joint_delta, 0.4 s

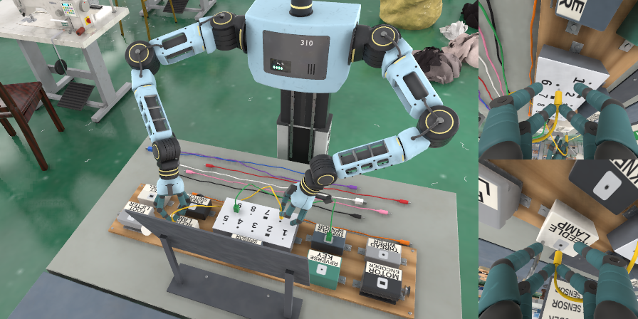R joints 78 61 -114 99 -122 36 115, 520 -287 122, 42 12 -90, -49 86 -11, 43, tips 18 -29 130, 19 30 131, -19 5 128, -19 -12 131. L joints 61 44 -96 108 -113 48 81, 405 59 119, 8 -41 -91, 97 26 -3, 44, tips 19 30 131, 19 -30 131, -19 -10 130, -19 8 130. Torso joints 863. Base. Camera 1119 225 1085, -65 -29 -70, -33 94 -7

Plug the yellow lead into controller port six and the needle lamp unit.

R493472501480496517514499t500499500i500500500m500486492r500515493 L487488498476504483487499t500500500i500500500m499512494r500488494 B500500500
